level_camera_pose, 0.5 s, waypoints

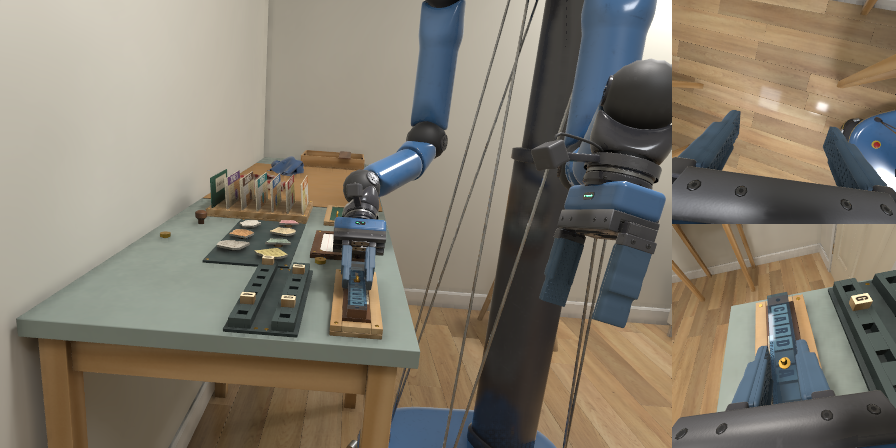R 58 301 795, -3 57 -82, -100 0 3, 29. L 268 188 474, -23 94 -23, -5 23 97, 94. Base. Camera 348, 2 25 97, 100 -7 0
R514575449497557418400500503029 L567547368477594477495523597094 B500500500

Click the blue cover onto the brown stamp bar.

R514575449497558419400500503040 L567547368477595477495523597094
